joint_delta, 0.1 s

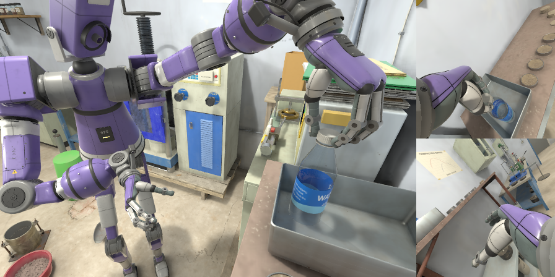R joints 52 13 -84 115 -41 -80 157, 425 139 5, 60 77 -22, 79 -61 0, 89, tips 15 -5 125, 21 99 126, 4 99 125, -12 99 122. L joints 136 34 -102 35 91 -75 13, 655 385 294, 1 0 -100, -97 -24 -1, 22, tips 15 -27 124, 20 -63 125, 4 -65 125, -13 -60 121. Torso joints 492. Camera 843 115 442, -81 32 -49, 37 93 -1

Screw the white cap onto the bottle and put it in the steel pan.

R500500500500500500500499t500500500i500500500m500500500r500500500 L499500500501500501500486t500497499i500501500m501501500
